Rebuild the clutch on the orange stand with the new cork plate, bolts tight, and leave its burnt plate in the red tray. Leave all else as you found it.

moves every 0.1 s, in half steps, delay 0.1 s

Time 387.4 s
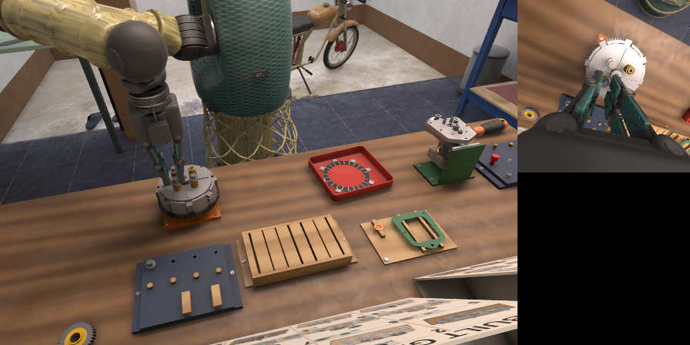C541 R455602372500600500593500537015e360544448

R501516501
R501504501499500501485
hold
hold
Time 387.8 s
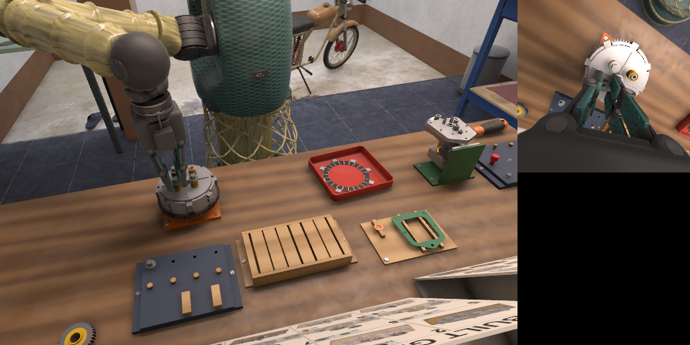C541 R455605372500600500590500543013e360545447

hold
hold
hold
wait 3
R500498500500514500500
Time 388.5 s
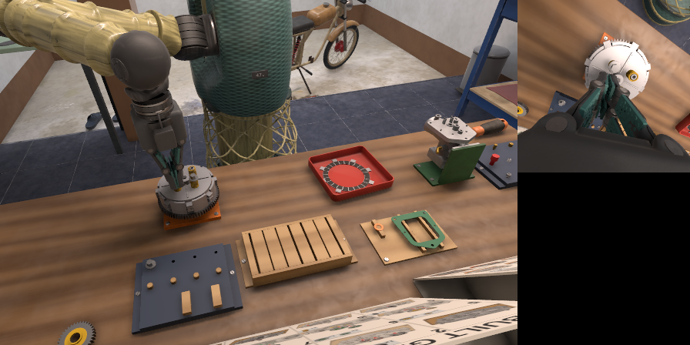C541 R455605372500600500590500543001e360545448

R500498500500532500500
R501498499500550500500
R503498500500564500500e503490503
R503498500500570500500
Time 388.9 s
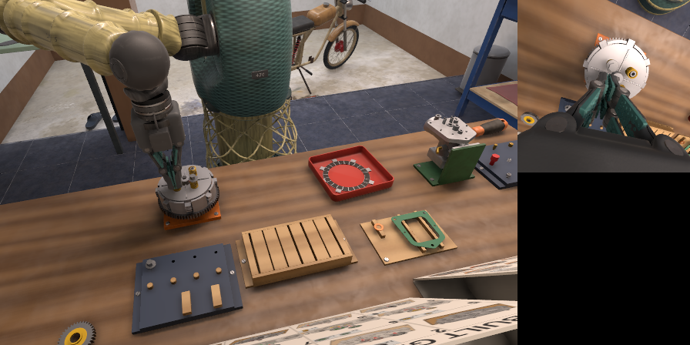C541 R454605373500600500597500523001e360544448

R501498499500568500500
R503498500500556500500e503490503
R503498500499540501500
R501498499500522500500
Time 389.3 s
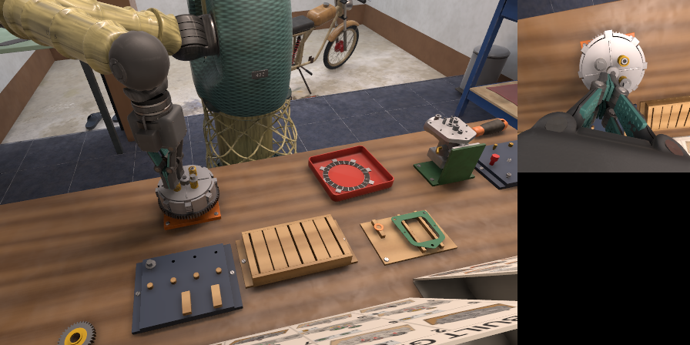C541 R454605373500600500597500475000e361541449

hold
hold
R501500501500500500500
hold
hold
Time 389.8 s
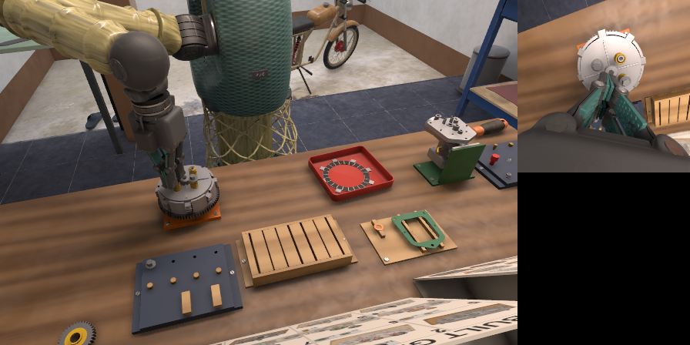C541 R454605373500600501594500467000e361541449

hold
R500500500500500500512
hold
hold
R503498500
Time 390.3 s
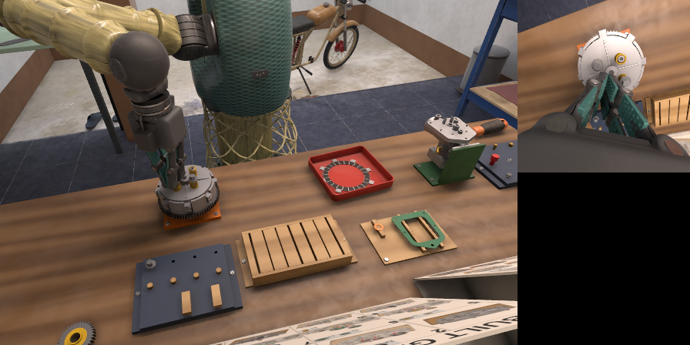C541 R454606373500600501594500467011e361541449

hold
hold
R501492499
R501486499
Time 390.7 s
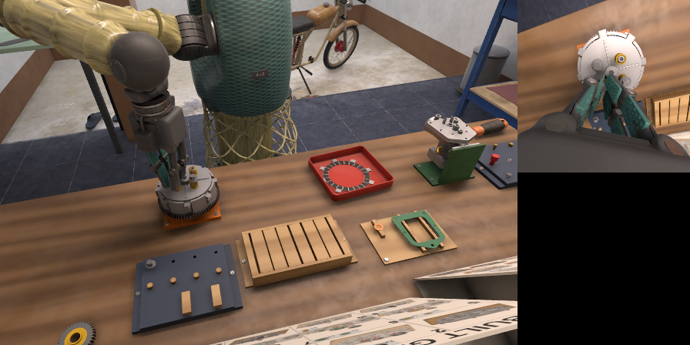C541 R454606373500600501594500467013e361541449

R501484499497502500500
hold
hold
hold
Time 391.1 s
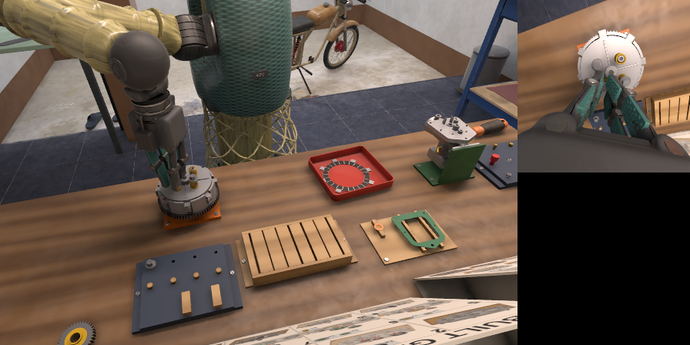C541 R454605373500600500594500466013e361540449

R501488499500488500500
R501488499500478500500
hold
R503492500497496500500
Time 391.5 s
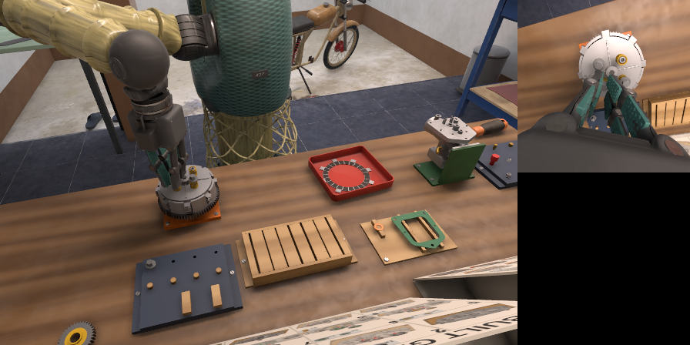C541 R454604372500600501597500474015e362540449

R501500501
hold
R500498500
R501488501
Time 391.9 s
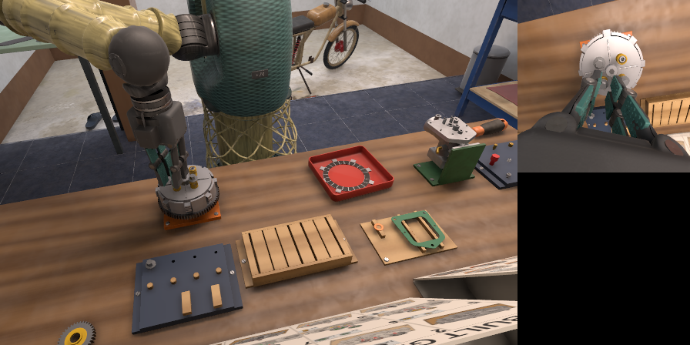C541 R455604372500600500597500476018e361540449

R500478500500494500500
R499474490500468500500e503506494
R496478479500440500510e506512489
R496492470500422500500e507518484
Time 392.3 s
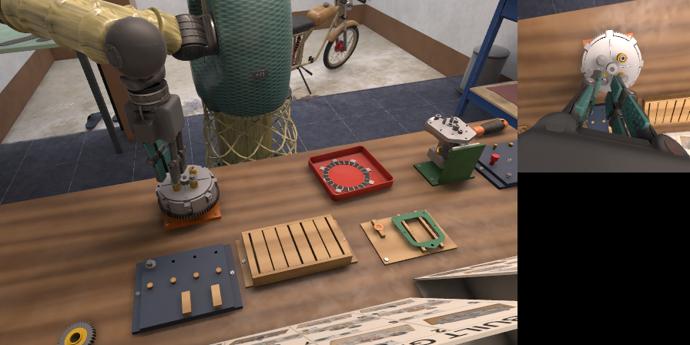C541 R454600372500600500599500486018e362540449

R494500469500412500500e509520483
R494504466500406500500e509522483
R493506467500404500500e509522483
R493506467500404500500e509520483
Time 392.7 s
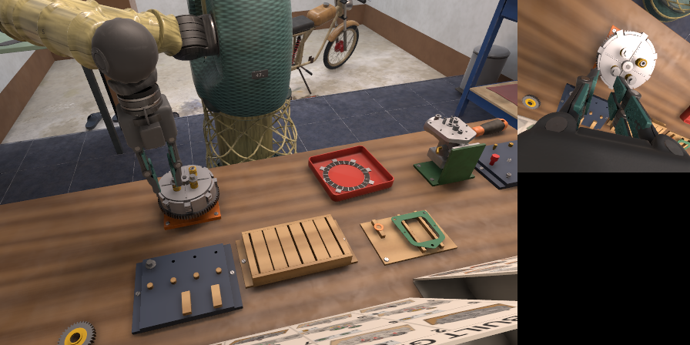C541 R453599365500600500588500548028e363544446

R494504466499406499500e509520483
R494506466499406499500e510518484
R493506467499404499500e510518484
R493506467497404500500e510518484
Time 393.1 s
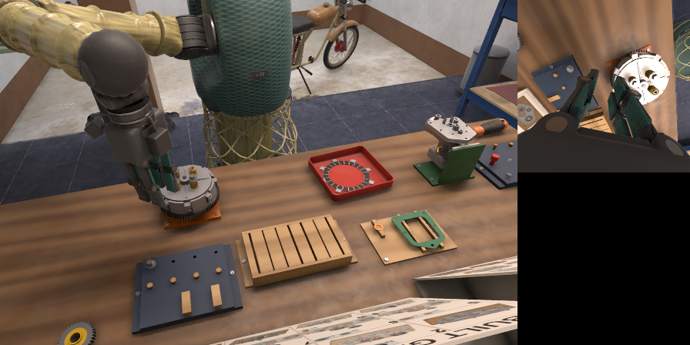C541 R451600357500600501534499594028e366548442

R494504466497406500500e513518484
R494506466499406501500e516516484
R494506466500404500500e514516486
R493504467499404499500e513516484
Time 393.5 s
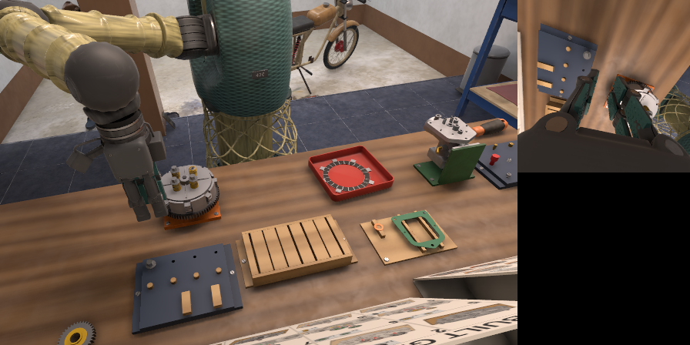C541 R450602349500600500464500593028e368552438

R493504467499406499500e513514487
R493506467497406500500e514516486
R494508469497406500500e514520483
R496528470500412500500
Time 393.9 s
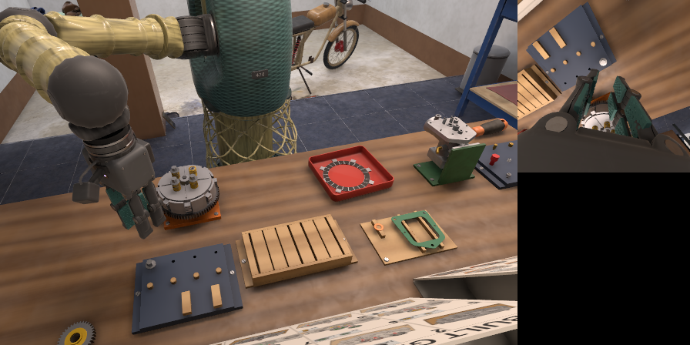C541 R448603342500600500411500546028e372556435

R494552475500424500500
R497564483499452499500
R499558496
R499536501499498501500e493520499
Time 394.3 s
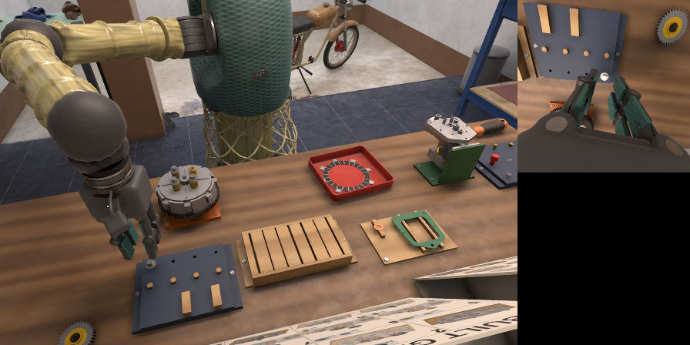C541 R447613336500600501400500494028e374561432

R501514501
hold
R501498501
hold
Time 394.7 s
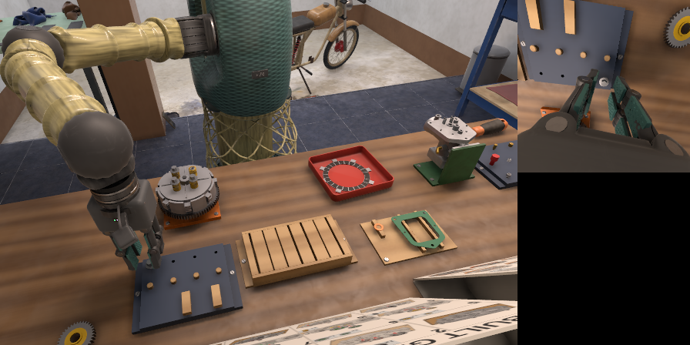C541 R447618336500600500400500493028e373564432

hold
R501508501500500500487
R501518501
R500526500
